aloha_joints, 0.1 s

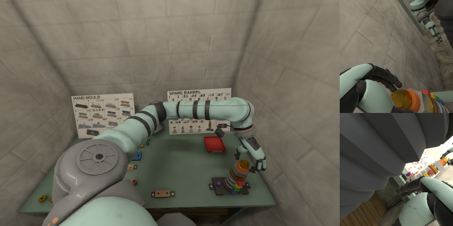R joints -48 20 -5 132 89 -59 -66, 155 -175 13, 24 27 -93, 51 78 36, 81, tips 13 -10 103, 18 89 104, 3 90 105. L joints 66 43 -52 104 119 -85 -6, 417 35 221, -1 2 -100, 13 99 2, 40, tips 13 -13 105, 20 -65 105, 6 -66 105. Torso joints 297. Base. Head 45 36. Camera 91 63 637, 53 57 -63, 70 -71 -5
[1.147, 0.755, -0.901, 1.808, 2.082, -1.486, -0.112, 0.50, 0.013, -0.013, 0.105, 0.020, -0.065, 0.105, 0.006, -0.066, 0.105, -0.838, 0.346, -0.087, 2.302, 1.556, -1.032, -1.149, 1.00, 0.013, -0.010, 0.103, 0.018, 0.089, 0.104, 0.003, 0.090, 0.105, 0.297, 0.000, 0.000, 0.000, 0.784, 0.628]

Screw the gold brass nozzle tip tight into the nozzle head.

[1.121, 0.831, -0.930, 2.011, 1.685, -1.340, 0.497, 0.49, 0.013, -0.013, 0.105, 0.020, -0.066, 0.105, 0.006, -0.066, 0.105, -0.837, 0.346, -0.087, 2.301, 1.555, -1.032, -1.149, 1.00, 0.013, -0.010, 0.103, 0.018, 0.089, 0.104, 0.003, 0.090, 0.105, 0.297, 0.000, 0.000, 0.000, 0.782, 0.628]
